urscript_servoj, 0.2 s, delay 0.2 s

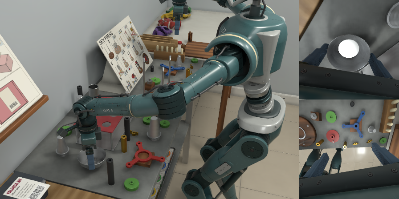R joints 99 52 -78 107 101 -106 37, 425 -229 275, 1 0 -100, 35 -94 0, 110. L joints 78 77 -96 77 91 -73 39, 421 550 42, 0 0 -100, 64 -77 0, 101. Torso joints 385. Base. Camera -162 1244 828, 38 -76 -53, -89 -45 1
servoj([1.7207, 0.9090, -1.3595, 1.8750, 1.7600, -1.8492, 0.6473]) # right
rq_move(0) # right
servoj([1.3695, 1.3487, -1.6801, 1.3418, 1.5939, -1.2657, 0.6853]) # left
rq_move(22) # left
set_torso([0.385])
set_base([0.000, 0.000, 0.0000])

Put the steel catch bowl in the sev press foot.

servoj([1.4364, 1.3829, -1.6242, 1.3841, 1.5771, -1.3858, 0.6949]) # left
rq_move(35) # left
set_base([0.000, 0.000, 0.0001])
